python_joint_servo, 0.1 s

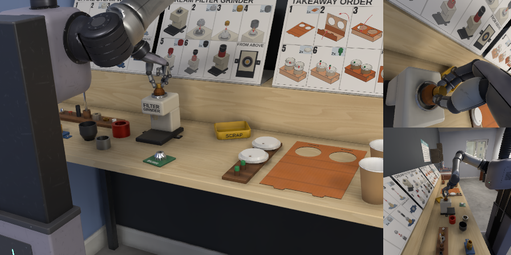R joints 118 13 52 108 78 77 -46, 475 -19 176, 0 -1 -100, 76 -65 1, 11, tips 12 25 104, 20 50 105, 5 49 105, -9 36 47. Torso joints 828. Base. Camera -827 -889 603, 81 47 -35, 49 -87 -5
arm.servo_j([2.056, 0.221, 0.904, 1.893, 1.364, 1.351, -0.805])
arm.gripper.move(0.011)
arm.move_thumb(0.012, 0.025, 0.104)
arm.move_index(0.020, 0.050, 0.105)
arm.move_middle(0.005, 0.049, 0.105)
arm.move_ring(-0.009, 0.036, 0.047)
torso.move(0.828)
base.move(0.000, 0.000, 0.000)

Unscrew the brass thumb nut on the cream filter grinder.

arm.servo_j([2.133, 0.424, 0.810, 2.080, 1.046, 0.954, -1.273])
arm.gripper.move(0.000)
arm.move_thumb(0.014, 0.042, 0.099)
arm.move_index(0.019, 0.044, 0.103)
arm.move_middle(0.004, 0.044, 0.102)
